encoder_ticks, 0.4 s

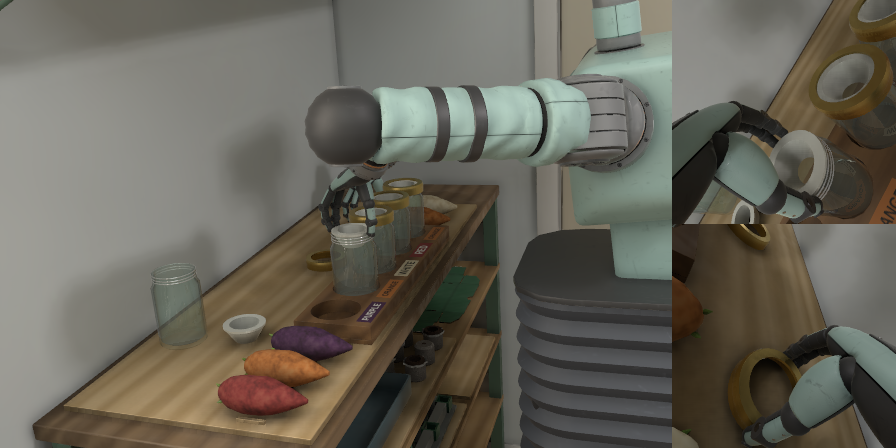R joints 39 49 -13 73 102 -86 -19, 566 -343 26, 0 0 -100, 64 76 0, 71, tips 12 -3 105, 18 82 106, 3 82 105. L joints 90 62 -81 130 76 -80 100, 436 91 144, 0 0 -100, -94 35 0, 65, tips 13 -2 104, 18 -80 105, 3 -79 105. Torso joints 258. Base. Camera -17 1247 539, 37 -88 -30, -93 -36 -9
2489,2600,1896,2879,3206,1067,1829,71,12,-3,105,18,82,106,3,82,105,3073,2753,1124,3532,2918,1141,3190,65,13,-2,104,18,-80,105,3,-79,105,258,0,0,2048

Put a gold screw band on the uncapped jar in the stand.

2512,2624,1893,2895,3247,1026,1852,56,14,18,105,17,68,106,3,74,105,3041,2821,1166,3526,2940,1249,3109,80,12,10,103,18,-86,105,3,-90,105,258,0,0,2048
